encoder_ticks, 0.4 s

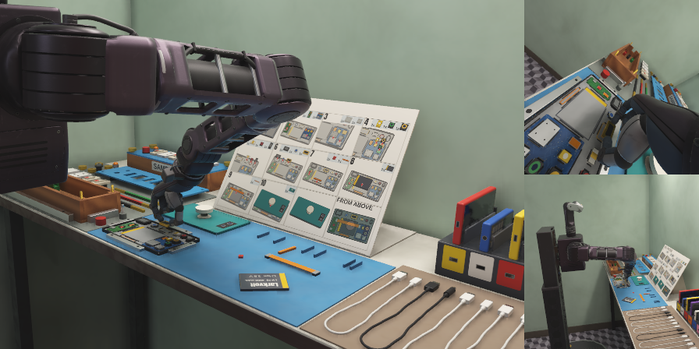R joints 87 12 -117 92 94 -26 -13, 429 117 16, 0 -1 -100, 3 100 -1, 14, tips 14 21 91, 14 57 92, 5 38 54, -8 36 48, -18 35 44. Torso joints 641. Base. Camera -247 -711 387, 74 63 -24, 65 -76 3
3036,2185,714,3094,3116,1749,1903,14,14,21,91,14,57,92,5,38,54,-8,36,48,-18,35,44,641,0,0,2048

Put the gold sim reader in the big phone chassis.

3017,2184,721,3081,3129,1746,1863,0,14,24,89,14,53,90,5,38,54,-8,35,49,-18,35,44,641,0,0,2048
